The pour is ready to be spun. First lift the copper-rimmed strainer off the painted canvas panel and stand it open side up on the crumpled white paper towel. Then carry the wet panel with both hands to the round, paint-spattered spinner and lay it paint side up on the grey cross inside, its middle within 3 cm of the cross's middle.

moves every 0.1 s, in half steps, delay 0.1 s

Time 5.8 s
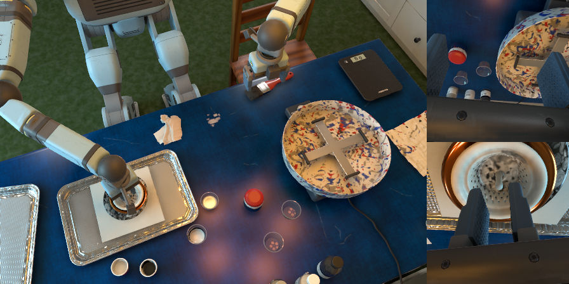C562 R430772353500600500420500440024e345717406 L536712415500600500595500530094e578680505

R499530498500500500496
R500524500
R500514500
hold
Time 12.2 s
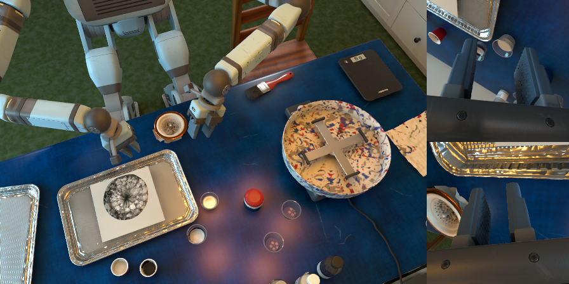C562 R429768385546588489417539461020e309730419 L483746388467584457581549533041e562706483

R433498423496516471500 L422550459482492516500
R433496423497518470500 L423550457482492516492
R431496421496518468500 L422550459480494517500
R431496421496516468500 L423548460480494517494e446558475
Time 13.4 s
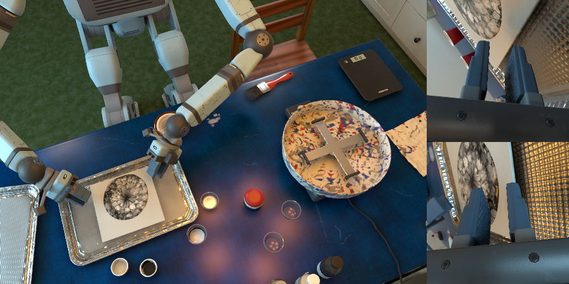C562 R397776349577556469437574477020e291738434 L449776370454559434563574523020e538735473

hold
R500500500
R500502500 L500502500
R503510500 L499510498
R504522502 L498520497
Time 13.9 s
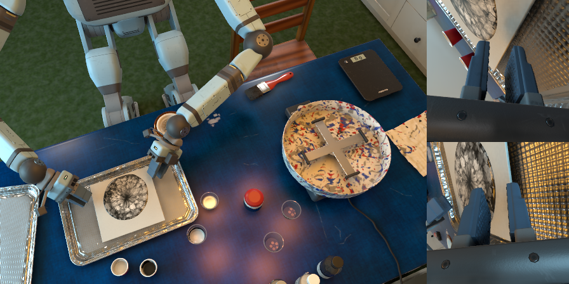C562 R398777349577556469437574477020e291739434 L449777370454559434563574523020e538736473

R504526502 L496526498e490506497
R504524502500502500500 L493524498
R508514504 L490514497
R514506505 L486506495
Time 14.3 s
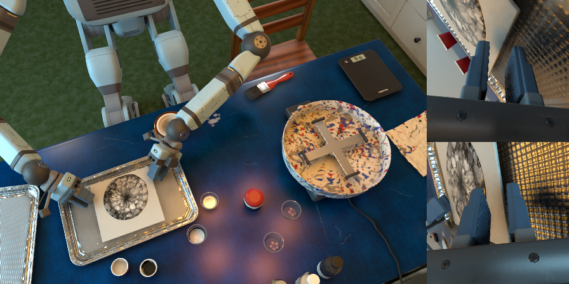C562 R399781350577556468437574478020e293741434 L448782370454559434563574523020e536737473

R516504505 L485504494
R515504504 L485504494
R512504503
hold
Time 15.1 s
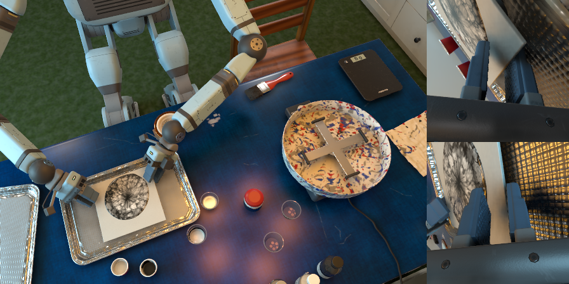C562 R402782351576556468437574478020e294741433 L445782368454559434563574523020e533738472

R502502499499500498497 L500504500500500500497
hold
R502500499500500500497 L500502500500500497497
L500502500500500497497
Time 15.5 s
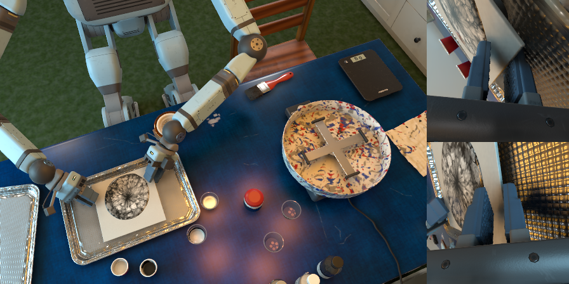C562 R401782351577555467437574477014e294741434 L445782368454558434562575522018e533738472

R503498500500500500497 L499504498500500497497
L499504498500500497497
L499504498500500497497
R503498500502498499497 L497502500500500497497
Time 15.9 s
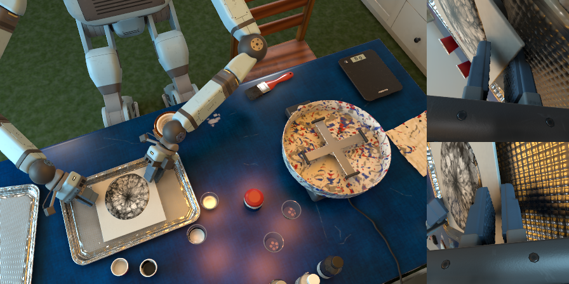C562 R401783351576556467436574478011e294741434 L445782368454558433562575522018e533738472

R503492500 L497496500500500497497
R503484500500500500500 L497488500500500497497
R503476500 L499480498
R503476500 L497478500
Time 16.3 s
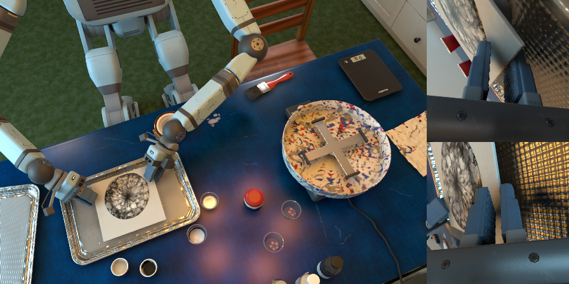C562 R401781351577556468437574478010e294741434 L445781369454558433562575522018e534738472

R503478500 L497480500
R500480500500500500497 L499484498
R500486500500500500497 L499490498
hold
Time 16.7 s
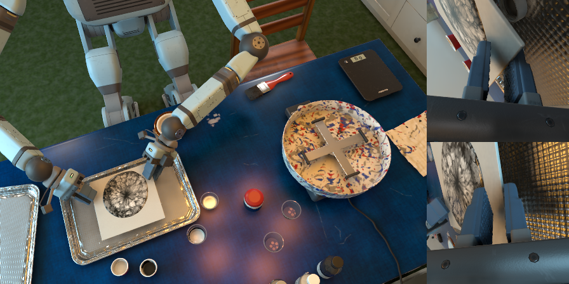C562 R402777351577556468437574478016e293739433 L445777369454559433562575522018e534736472

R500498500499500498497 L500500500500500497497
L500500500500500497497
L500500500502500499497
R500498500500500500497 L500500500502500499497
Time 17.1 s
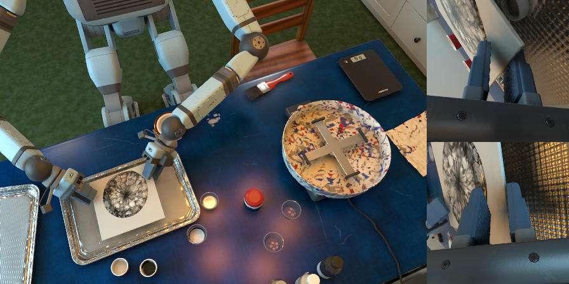C562 R402776351577555468437574478022e293739433 L445776369454559434563575523018e535736471

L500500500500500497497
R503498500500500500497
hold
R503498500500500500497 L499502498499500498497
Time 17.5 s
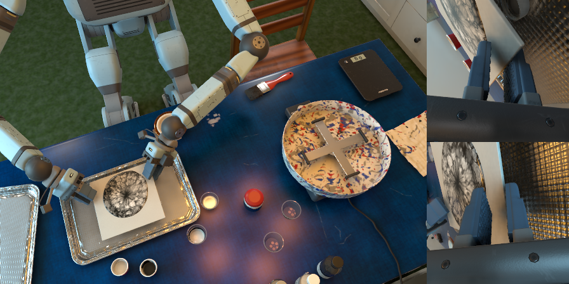C562 R401776351576556467437574478016e293739433 L445776369454559434562575523018e535736472

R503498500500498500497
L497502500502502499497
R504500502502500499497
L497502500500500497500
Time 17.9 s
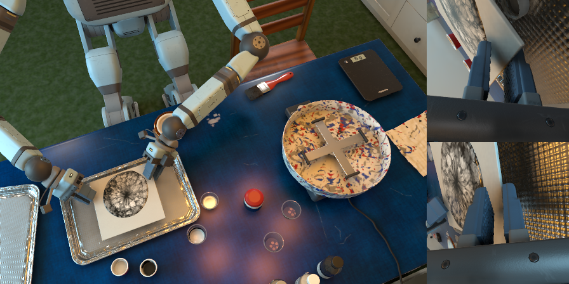C562 R401776350576556468436574477011e293739433 L445776368453558434562575523018e535736472

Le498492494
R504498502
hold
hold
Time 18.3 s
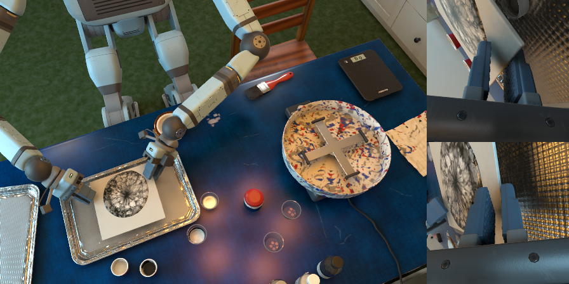C562 R401776350576556468436574478011e293739433 L445776368453558433562575522017e535735471

R504498502499500498503e498490494
Re494478489
Re496474488
R506498501502500499497e499478488 L498502501500500497497
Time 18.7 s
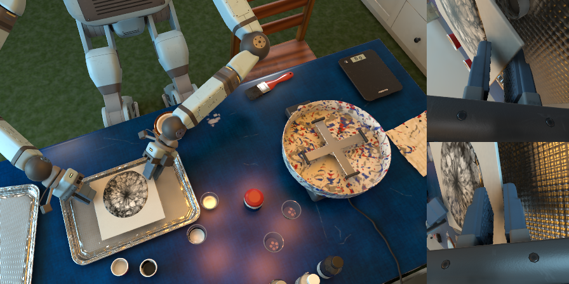C562 R401776351576556467436574477014e292736432 L445776368453558433562575522017e535735471

R511494504 L505498504
R520488507 L514492505
R536478511499500498497 L529484508
R549472516 L541478514
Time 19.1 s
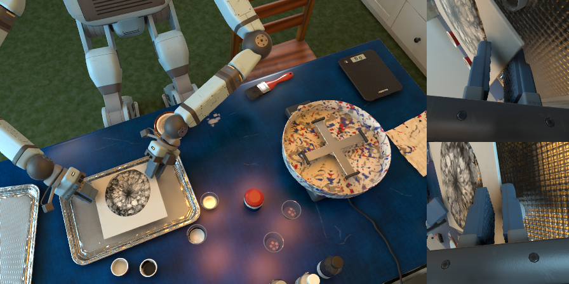C562 R404775351576556468436574478009e292733430 L448775369453558433562575522017e537735472

R566464521502498499497 L553470518
R578456524 L566462521e556462525
R589456529502498496500 L577460523
R593458531501498494500 L582462526499500498500
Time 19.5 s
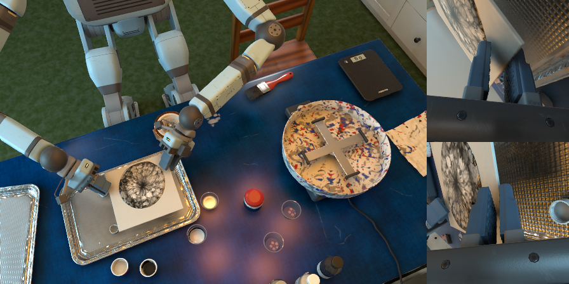C562 R417767355577556468437574478008e297731426 L462767374453558434562575522018e548729478

R596464531502498496500 L585468527498498504500
R598468531502498496500 L588472527496498511500e562470556
R600472533502498496500 L588474527495498514500e560470560
R598474534502498496500 L588474527495498514497e552478563
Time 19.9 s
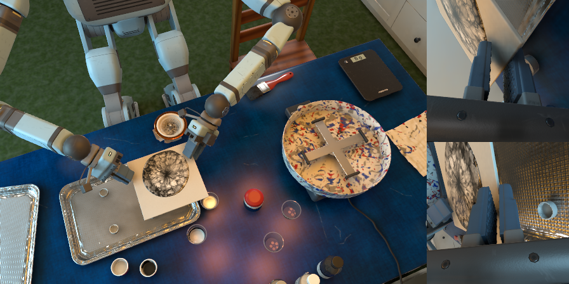C562 R437759361578553468439576478007e309733420 L481760380450554433558579521017e562722489

R600474533504498495500 L588474527494498515497e548480564
R600476533504496495500 L588474527494498515497
R600480533502496496500 L588476527494498515497
R600480533502498496500 L589478526494498515497
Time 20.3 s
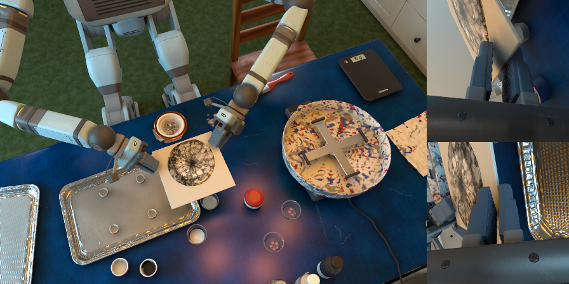C562 R457754368580551470442579479007e324736417 L501755387445546430548585519014e574717504

R601482535502498493500e582510493 L590480527495498514497
R601486535504498492500e585508497 L590482527494498512497
R601490535505498494500e588510501 L590484527494498512497
R601492535505498494500e589512506 L590486527497498512500
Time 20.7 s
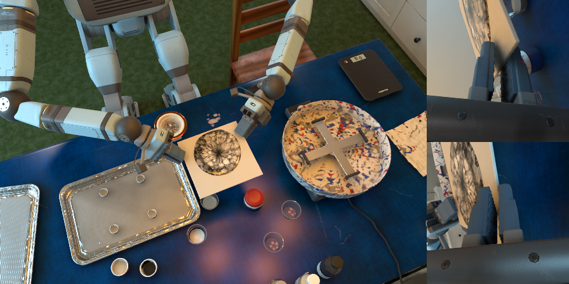C562 R477751374583548471446582481007e341739415 L522750394441538429539591516011e579722520

R601494535504498492500e589510509 L590488527497498512497
R601496535506498491500e590508513 L592488526497498510500
R601498535506498491500e590508517 L593492528497498510500
R601500535506498491500e591506522 L593492528497496510500
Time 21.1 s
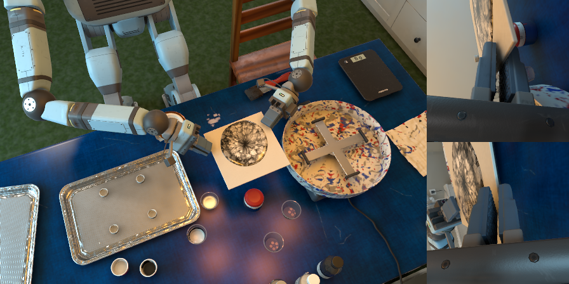C562 R498750381585544473450585484006e360741417 L543747400438531428531594514008e580726532

R601502535506498491500e591502525 L593494528499496508497
R599502536507498490500e590498527 L593492528499496508500
R599502536507498490500e592490529 L593494528499496508500
R599502536507498492500e590478527 L593494528500496507500e498510517
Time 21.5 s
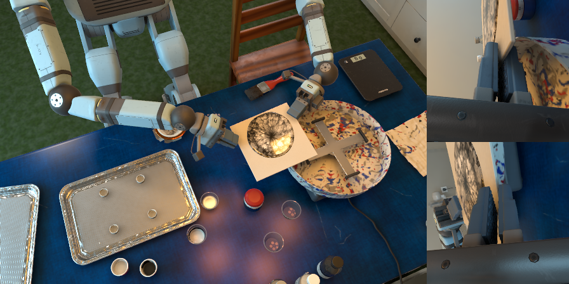C562 R519750387589540476457589488006e379742422 L564746407436525427523597513005e581726540

R595500534505498494500e590474530 L590496527500496507500e497516512
R591502532505498494500e586476535 L585498524499496506506e495518506
R578504527504500495500e576476535 L574500519500496503500e494514502
R564510525504500495500 L559506516500496503500e493516498
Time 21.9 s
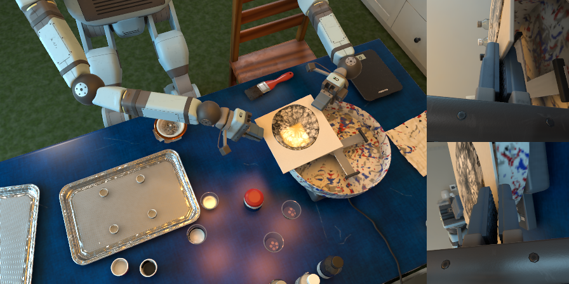C562 R539751394590536477461592491006e399737429 L583744414435520427516598513004e581729542

R552516519 L547510513501494502500e494518495
R545522517503498498500 L540516510
R535520514503498498500 L529516506
R524516512 L520512503
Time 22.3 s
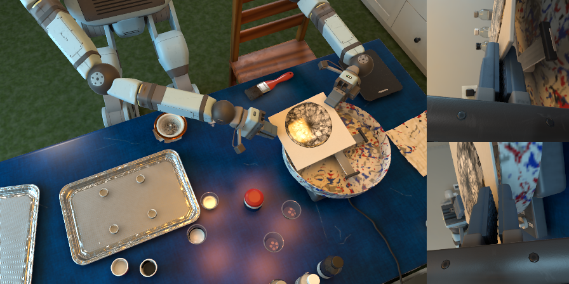C562 R550755397591534479464593493006e411733436 L594747417435520427515598513004e579732541

R513508508 L509506498502496499500
hold
R504502505
hold
R504502505500500500513 L499502498500498500504
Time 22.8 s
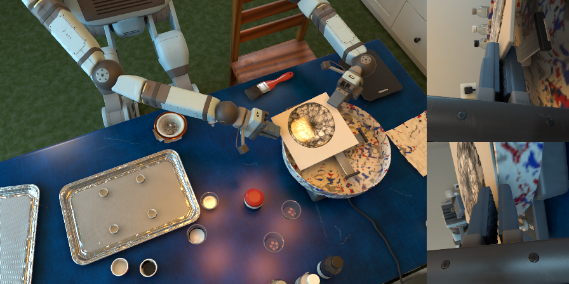C562 R552756397592534479464593494006e415731439 L595748417435521427515598514003e579732540

R501502502
R499500498 L502504499500500500500
R494500495 L509502496
R490502497 L515502486500502497500
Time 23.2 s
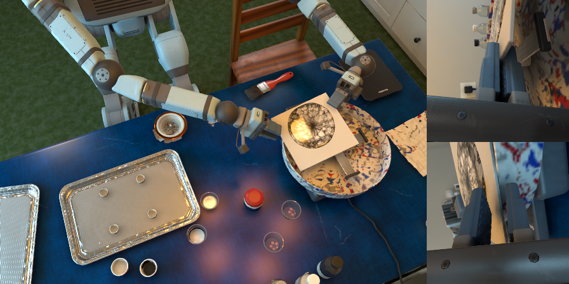C562 R552756398592534479464593494019e415732439 L596748417436520426515598514003e579732540

R486500501 L528500477499502496500
R477494502 L538500471498500494500
R466486505 L541498472498498494500
R459478508 L539498476499500496500
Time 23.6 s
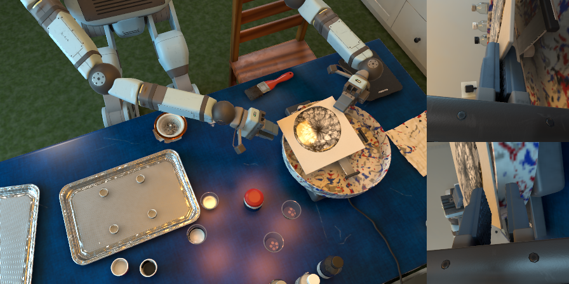C562 R548756398592534479464593494019e410734436 L601748413435521427518598513003e578732531

R448468511e438526471 L534498482
R443460510 L530498487
R441458511 L528498491502498499500
R447462512 L525500494503498500500
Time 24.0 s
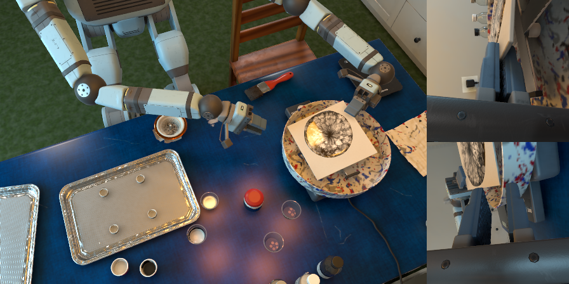C562 R537749400592534478464593494019e397740431 L609748409435523427519597513003e576729520

R459470508 L520502497504498502500
R474482505 L515504496506500501500
R490490503 L509504496507500500500
L502504496507498500500
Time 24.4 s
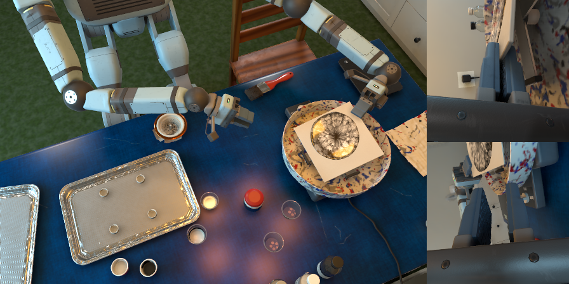C562 R528742401592534478464593494019e388744428 L614748408436525428519597516003e575726513

R501500502
L501502502
hold
R500500500 L500502500
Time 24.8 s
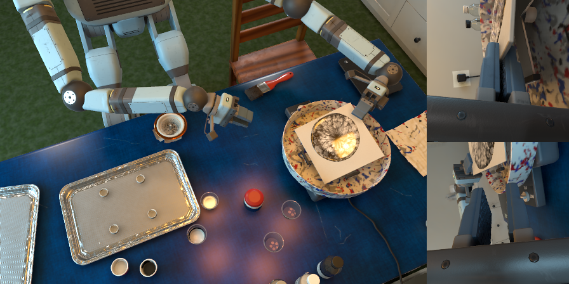C562 R528742402592534479464593494019e388744428 L614749407436527428519596520003e575725512

hold
hold
L499500496504500502500
L498500494508500507500
L496502491509500508500
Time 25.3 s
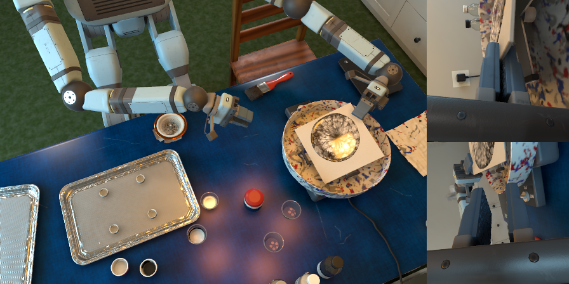C562 R528742402592534479464593494019e388744428 L614749407436528428517596521003e574725511

L496502491508500507518
L498500494504500499500
L499498498501502492537
L497496500499504488500
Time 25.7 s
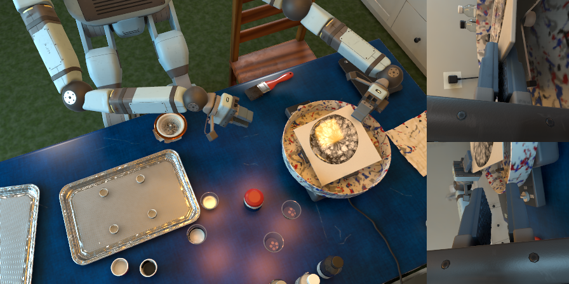C562 R528742402592534479464593494019e388744428 L613750405435529430515596526016e573724508

L497496500498504487500
L497500500499502488500
L498506501502502486500
L498510501504504479500
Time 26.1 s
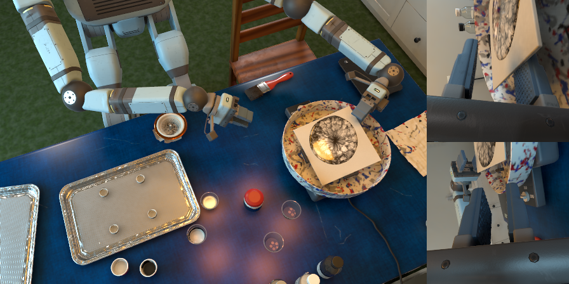C562 R528742402592534479464593494019e388744428 L613749405436534431524594524040e574723510

L498512501506504475500
L497516502506504471500e513492520
L497520502506504468500e514490525
L497522502506504468500
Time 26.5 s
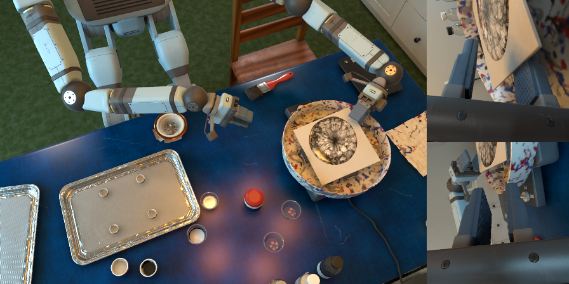C562 R528742402592534479464593494019e388744428 L612752406442548434541587527040e576722513

L500522503504504469500
L500524503504502469500
L502522503503502468500
L502518503503502468500
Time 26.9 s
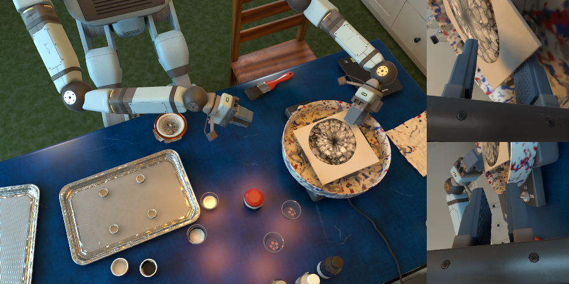C562 R528742402592534479464593494019e388744428 L612757406454564438562573529040e578721518

L505512504504500472500
L507508502503500480500
L507504502500500487500
L511492504
